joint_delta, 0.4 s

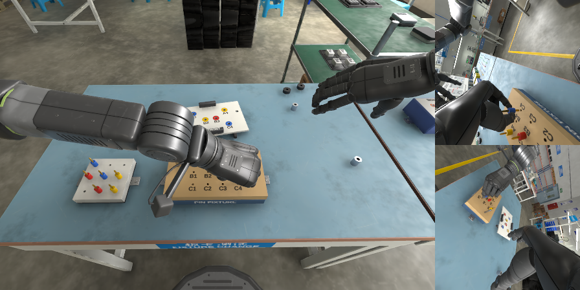R joints 96 77 -66 118 107 -67 -47, 448 -271 1003, 41 -7 -91, 16 99 0, 96, tips 15 -12 123, 21 106 124, 4 106 125, -13 107 122, -28 104 102. L joints 104 31 -97 127 75 -42 -13, 357 -51 888, 40 -14 -91, 33 94 0, 2, tips 16 -34 124, 16 -56 126, 7 -45 63, -10 -43 56, -22 -42 51. Torso joints 203. Base. Head 0 44. Camera 140 -2 1280, 62 0 -79, 0 -100 0

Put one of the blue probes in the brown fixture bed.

Rt500500500 L491498495496488503501498t502485495i502512495m500501500r500500500l500500500 B500500500
